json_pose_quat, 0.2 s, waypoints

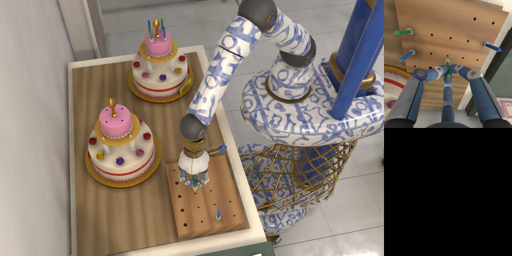R 447 273 128, -1 5 -100, 35 94 5, 3, tips 0 -10 146, 8 5 146, -8 4 146. Base. Camera 580 899 1217, -12 -60 -79, -98 19 0
{"arm": {"position": [0.447, 0.273, 0.128], "rotation": [0.008, -0.177, -0.984, -0.026], "gripper": 0.003, "thumb": [0.000, -0.010, 0.146], "index": [0.008, 0.005, 0.146], "middle": [-0.008, 0.004, 0.146]}, "base": [0.000, 0.000, 0.000]}

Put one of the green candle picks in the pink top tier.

{"arm": {"position": [0.467, 0.258, 0.171], "rotation": [0.007, -0.245, -0.969, -0.026], "gripper": 0.000, "thumb": [0.000, 0.001, 0.140], "index": [-0.005, -0.003, 0.137], "middle": [0.006, -0.003, 0.138]}}
